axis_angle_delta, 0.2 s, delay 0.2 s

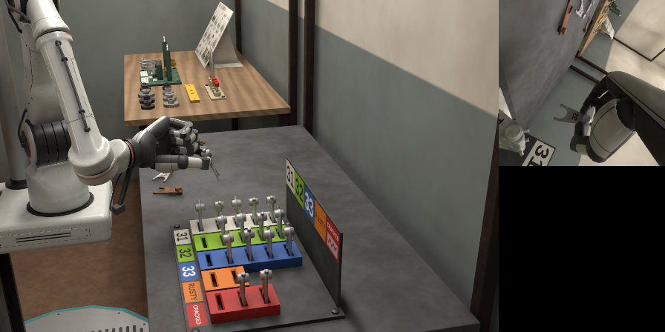R 443 -197 166, 99 -5 -16, 5 100 -2, 8, tips 24 45 154, 25 84 157, 9 64 89, -14 61 80, -31 59 72. Base. Camera 290 -1461 665, 17 91 -38, 98 -20 -2

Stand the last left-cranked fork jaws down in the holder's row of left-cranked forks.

position: -1.7 -7.3 1.1; rotation: 0.16 0.97 0.15 10.1; gripper: 0.0; thumb: 0.2 1.1 -0.4; index: 0.2 -1.1 -0.5; middle: 0.0 0.0 0.0; ring: 0.0 0.0 0.0; little: 0.1 -0.1 0.0
base: 0.0 0.0 0.0
